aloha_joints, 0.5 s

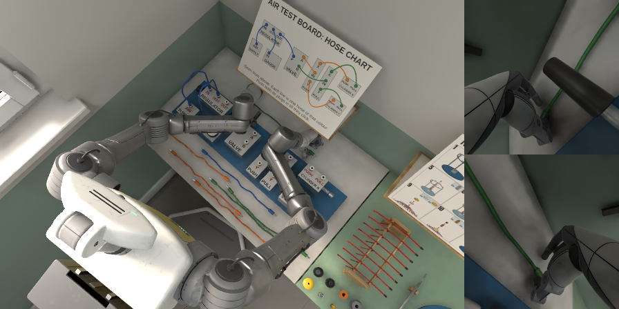R joints 41 24 -67 73 2 -85 64, 679 -222 726, -9 -51 -85, 98 -17 0, 22, tips 15 23 124, 17 75 123, 7 47 80, -11 43 71. L joints 42 16 -61 62 -2 -66 47, 739 144 726, 9 48 -87, -98 18 0, 15, tips 16 -29 122, 18 -72 124, 7 -47 80, -11 -44 71. Torso joints 756. Base. Camera 182 -265 2036, 22 23 -95, 56 -83 -7
[0.739, 0.281, -1.069, 1.084, -0.035, -1.158, 0.820, 0.14, 0.016, -0.029, 0.122, 0.018, -0.072, 0.124, 0.007, -0.047, 0.080, -0.011, -0.044, 0.071, 0.708, 0.423, -1.163, 1.277, 0.043, -1.483, 1.119, 0.21, 0.015, 0.023, 0.124, 0.017, 0.075, 0.123, 0.007, 0.047, 0.080, -0.011, 0.043, 0.071, 0.756, 0.000, 0.000, 0.000]

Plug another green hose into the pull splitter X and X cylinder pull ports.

[0.740, 0.279, -1.071, 1.074, -0.031, -1.151, 0.818, 0.00, 0.017, -0.042, 0.118, 0.020, -0.059, 0.118, 0.007, -0.047, 0.078, -0.011, -0.044, 0.070, 0.707, 0.422, -1.164, 1.268, 0.044, -1.475, 1.120, 0.06, 0.016, 0.033, 0.120, 0.019, 0.062, 0.120, 0.007, 0.047, 0.076, -0.011, 0.044, 0.067, 0.755, 0.000, 0.000, 0.000]
